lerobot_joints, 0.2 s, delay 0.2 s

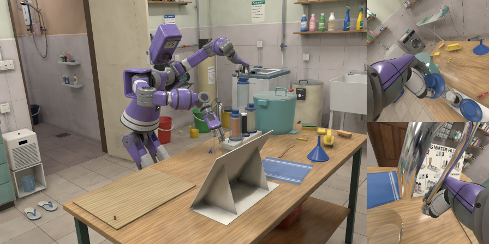R joints 109 54 -95 97 47 -74 110, 607 -294 178, 21 18 -96, 60 -80 -1, 12, tips 15 30 124, 24 57 125, 6 57 125, -10 43 56. L joints 149 30 -109 88 84 -97 96, 567 170 410, 0 0 -100, -71 -71 0, 37, tips 15 -20 124, 23 -73 125, 6 -72 125, -10 -43 56. Torso joints 457. Base. Camera 1233 -1778 742, -47 84 -28, 88 48 -5
{"right_j1.pos": 108.9, "right_j2.pos": 53.8, "right_j3.pos": -95.4, "right_j4.pos": 96.7, "right_j5.pos": 47.0, "right_j6.pos": -74.5, "right_j7.pos": 110.2, "right_grip.pos": 12, "right_thumb_x.pos": 14.7, "right_thumb_y.pos": 30.4, "right_thumb_z.pos": 124.2, "right_index_x.pos": 24.2, "right_index_y.pos": 57.2, "right_index_z.pos": 125.5, "right_middle_x.pos": 5.8, "right_middle_y.pos": 57.3, "right_middle_z.pos": 125.4, "right_ring_x.pos": -9.9, "right_ring_y.pos": 43.1, "right_ring_z.pos": 55.8, "left_j1.pos": 148.6, "left_j2.pos": 29.9, "left_j3.pos": -108.6, "left_j4.pos": 88.3, "left_j5.pos": 83.6, "left_j6.pos": -96.8, "left_j7.pos": 96.1, "left_grip.pos": 38, "left_thumb_x.pos": 14.7, "left_thumb_y.pos": -20.4, "left_thumb_z.pos": 124.4, "left_index_x.pos": 23.4, "left_index_y.pos": -72.7, "left_index_z.pos": 125.5, "left_middle_x.pos": 5.6, "left_middle_y.pos": -71.8, "left_middle_z.pos": 125.1, "left_ring_x.pos": -9.9, "left_ring_y.pos": -43.2, "left_ring_z.pos": 55.6, "t1.pos": 456.9, "forward.pos": 0.0, "left.pos": 0.0, "turn_left.pos": 0.0}

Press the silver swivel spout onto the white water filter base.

{"right_j1.pos": 108.9, "right_j2.pos": 53.9, "right_j3.pos": -95.3, "right_j4.pos": 96.8, "right_j5.pos": 47.1, "right_j6.pos": -74.5, "right_j7.pos": 110.2, "right_grip.pos": 0, "right_thumb_x.pos": 16.7, "right_thumb_y.pos": 47.2, "right_thumb_z.pos": 119.2, "right_index_x.pos": 21.6, "right_index_y.pos": 48.5, "right_index_z.pos": 122.1, "right_middle_x.pos": 6.1, "right_middle_y.pos": 49.5, "right_middle_z.pos": 121.7, "right_ring_x.pos": -9.9, "right_ring_y.pos": 43.2, "right_ring_z.pos": 55.8, "left_j1.pos": 147.4, "left_j2.pos": 26.1, "left_j3.pos": -111.2, "left_j4.pos": 85.3, "left_j5.pos": 85.4, "left_j6.pos": -100.1, "left_j7.pos": 106.0, "left_grip.pos": 23, "left_thumb_x.pos": 16.3, "left_thumb_y.pos": -37.1, "left_thumb_z.pos": 120.4, "left_index_x.pos": 22.1, "left_index_y.pos": -62.7, "left_index_z.pos": 123.5, "left_middle_x.pos": 5.6, "left_middle_y.pos": -65.3, "left_middle_z.pos": 123.0, "left_ring_x.pos": -9.9, "left_ring_y.pos": -43.2, "left_ring_z.pos": 55.6, "t1.pos": 456.9, "forward.pos": 0.0, "left.pos": -0.2, "turn_left.pos": 0.0}
